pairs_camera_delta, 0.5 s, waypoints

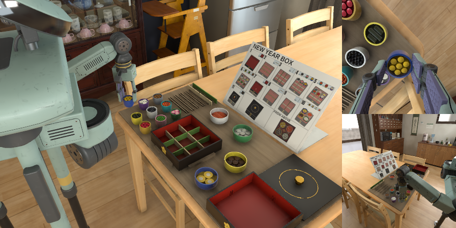R -185 -75 1291, 3 80 60, -97 -12 21, 45. Base. Camera 1523, -3 -80 -60

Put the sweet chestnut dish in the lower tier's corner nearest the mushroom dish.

position x=+88 y=+18 z=-66 rotation rx=-0.6 ry=+1.5 rz=-2.0 grip=-8 | base forward=+0 left=+0 turn_left=+0.0
